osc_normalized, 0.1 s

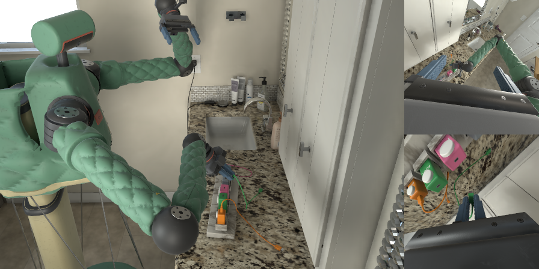R 648 -203 201, 67 -5 -74, 51 76 41, 12. L 508 14 687, 23 -84 -49, -92 -36 17, 110. Base. Camera 372 -1354 1074, 12 86 -50, 99 -15 -2

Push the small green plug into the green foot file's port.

[-0.052, -0.031, -0.016, -0.119, 0.008, 0.062, 1.00, 0.000, 0.000, 0.000, 0.000, 0.000, 0.000, -1.00, 0.000, 0.000, 0.000]
